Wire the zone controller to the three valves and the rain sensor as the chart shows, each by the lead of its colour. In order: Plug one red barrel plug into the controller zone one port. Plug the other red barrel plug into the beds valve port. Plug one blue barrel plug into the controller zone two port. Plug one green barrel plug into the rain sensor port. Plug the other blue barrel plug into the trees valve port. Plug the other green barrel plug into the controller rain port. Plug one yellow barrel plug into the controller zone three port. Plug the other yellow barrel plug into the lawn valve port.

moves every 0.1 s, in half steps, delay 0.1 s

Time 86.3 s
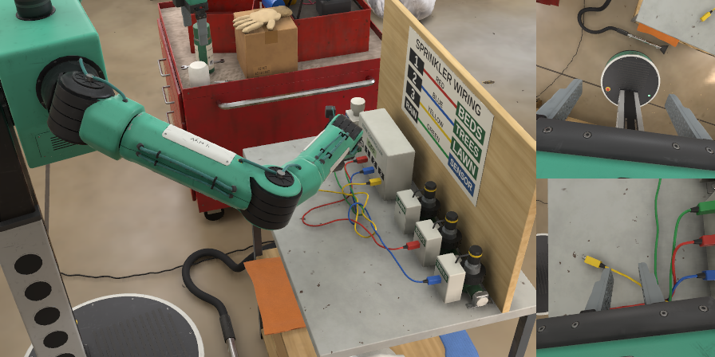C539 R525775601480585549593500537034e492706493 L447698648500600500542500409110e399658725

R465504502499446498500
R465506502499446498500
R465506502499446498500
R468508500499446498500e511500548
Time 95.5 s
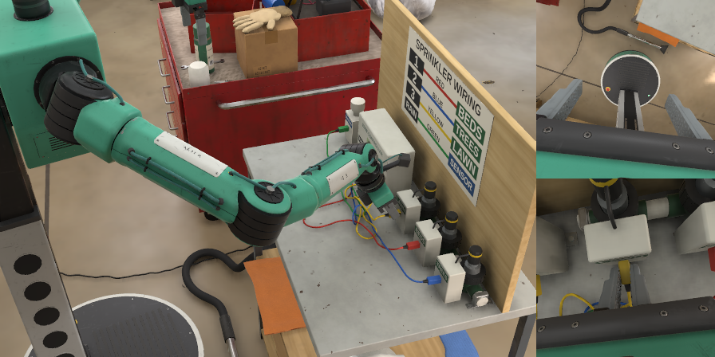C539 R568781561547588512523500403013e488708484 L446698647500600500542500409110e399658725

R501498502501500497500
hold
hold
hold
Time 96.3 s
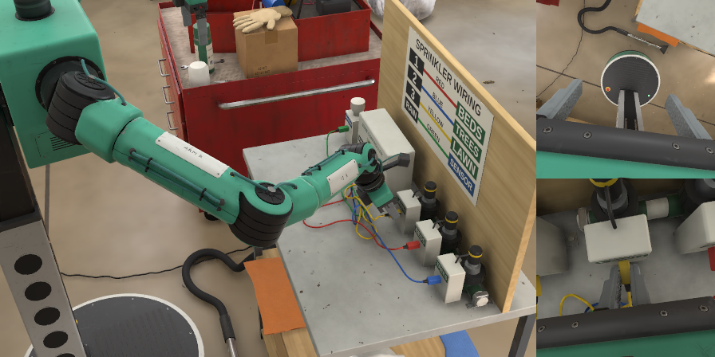C539 R568781561547587511523500403013e488708484 L447698648500600500542500409110e399658725

hold
hold
hold
R494496502
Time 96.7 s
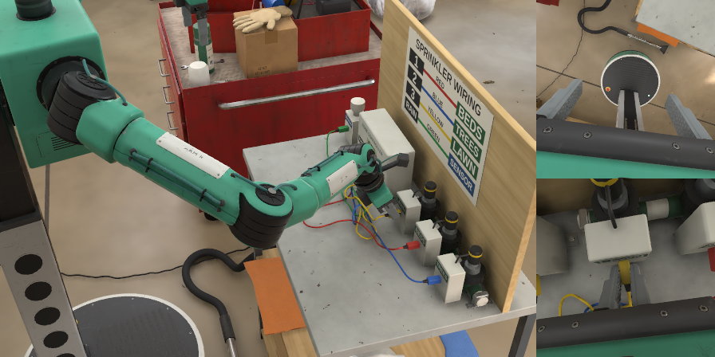C539 R568781561548587512524500403013e487708483 L447698648500600500542500409110e399658725

R493496500
hold
hold
R496496501500500500500
hold
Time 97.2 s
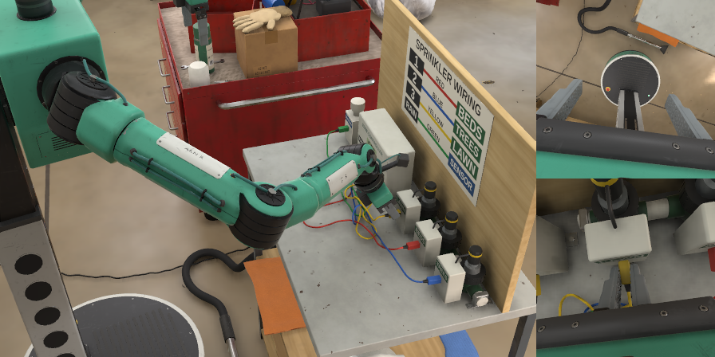C539 R568781561548587512524500403013e487708483 L447699648500600500542500409110e399658725

hold
hold
R497498499
hold
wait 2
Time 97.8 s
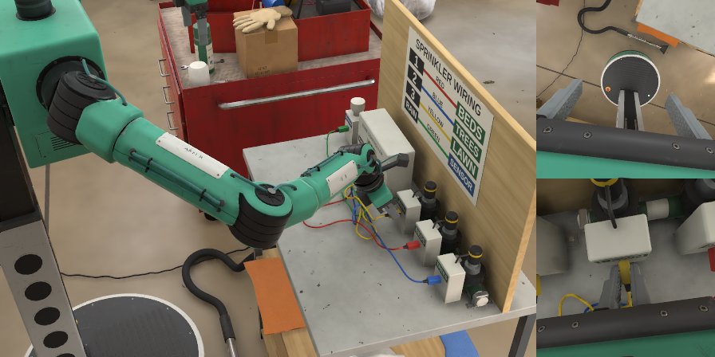C539 R568781561548587512524500403013e487708483 L447698648500600500542500409110e399658725

R497498499500500500521
hold
hold
R498496501
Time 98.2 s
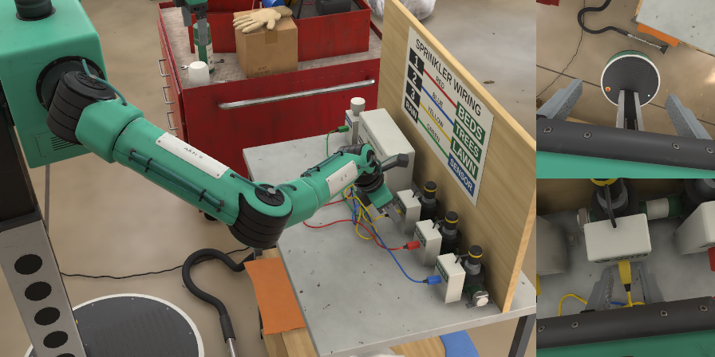C539 R568781561548587512524500403034e487708483 L447698648500600500542500409110e399658725

hold
R490488500
R479474495
R467456491
R454440490
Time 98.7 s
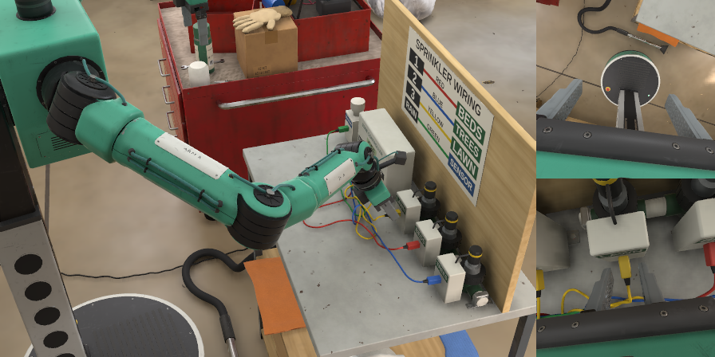C539 R565778561548587512524500403034e487707481 L447699648500600500542500409110e399658725

R442430487
R433424483
R429424481
R430426483e482462456
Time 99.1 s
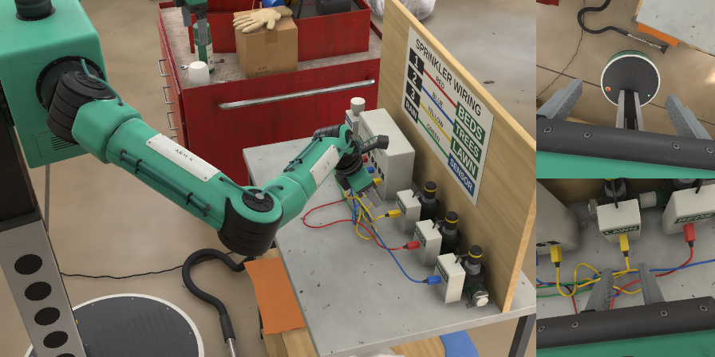C539 R553764558549586512524500403034e483702472 L447698647500600500542500409110e399658725

R435438484
R445448487
R457460491
R469470494
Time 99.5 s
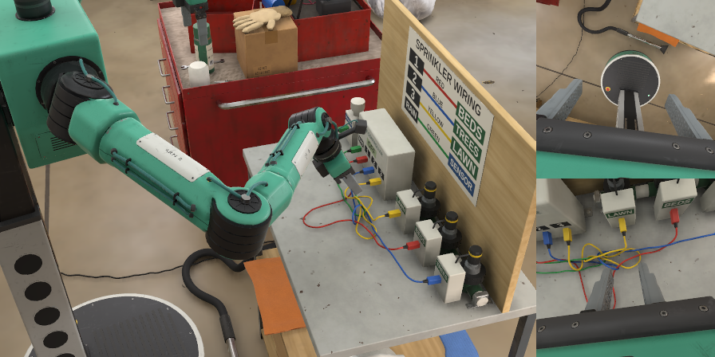C539 R541751555549586512524500403034e479695463 L447698647500600500542500409110e399658725

R481484496
R490492500
hold
hold
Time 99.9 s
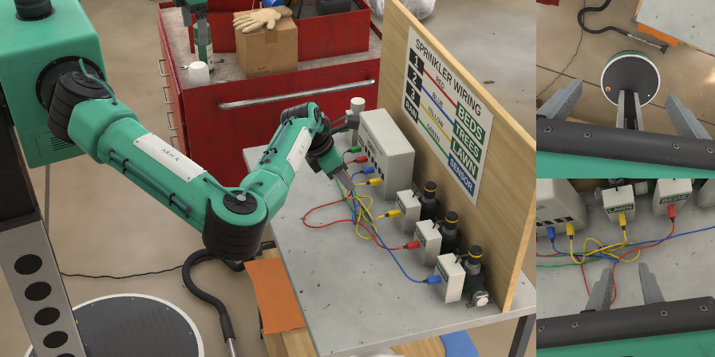C539 R538749554549587512524500403034e478693461 L447698648500600500542500409110e399658725

hold
hold
hold
hold
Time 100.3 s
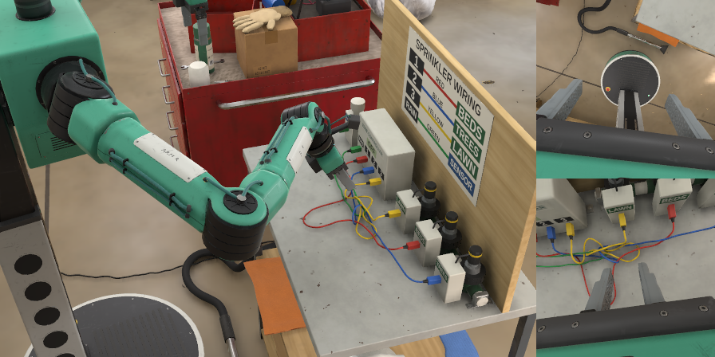C539 R538749554548587512524500403034e478693461 L447698647500600500542500409110e399658725

hold
hold
hold
hold
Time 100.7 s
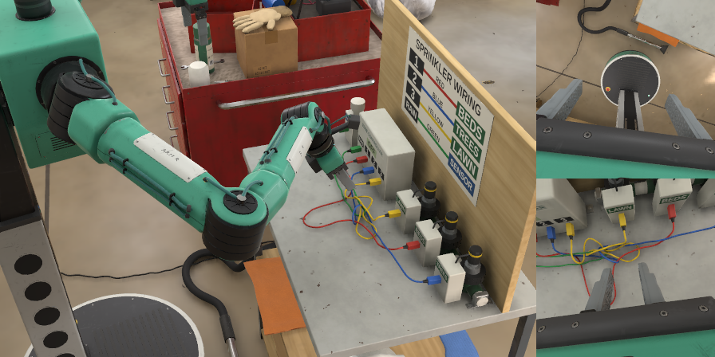C539 R538749554548587512524500403034e478693461 L447698647500600500542500409110e399658725

done
